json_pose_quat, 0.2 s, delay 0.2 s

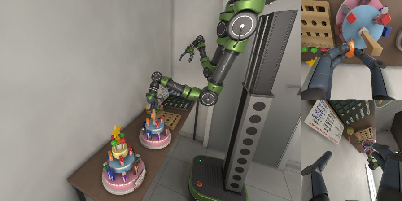R 409 -439 1262, 31 53 -79, -87 50 0, 100, tips 0 -59 146, 12 58 147, -12 58 147. L 538 239 1021, 6 -3 -100, 20 98 -2, 9, tips 0 13 145, 12 -14 146, -12 -12 146. Base. Camera 230 1056 1514, 32 -85 -42, -94 -34 -5
{"right": {"position": [0.409, -0.439, 1.262], "rotation": [0.282, -0.473, 0.819, 0.164], "gripper": 0.100, "thumb": [0.000, -0.059, 0.146], "index": [0.012, 0.058, 0.147], "middle": [-0.012, 0.058, 0.147]}, "left": {"position": [0.538, 0.239, 1.021], "rotation": [0.032, 0.099, 0.994, -0.014], "gripper": 0.009, "thumb": [0.000, 0.013, 0.145], "index": [0.012, -0.014, 0.146], "middle": [-0.012, -0.012, 0.146]}, "base": [0.000, 0.000, 0.000]}

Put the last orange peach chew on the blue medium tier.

{"right": {"thumb": [0.000, -0.060, 0.146]}, "left": {"position": [0.539, 0.239, 0.994], "rotation": [0.032, 0.100, 0.994, -0.014], "gripper": 0.000, "thumb": [0.000, 0.004, 0.141], "index": [0.012, -0.006, 0.143], "middle": [-0.012, -0.004, 0.143]}}
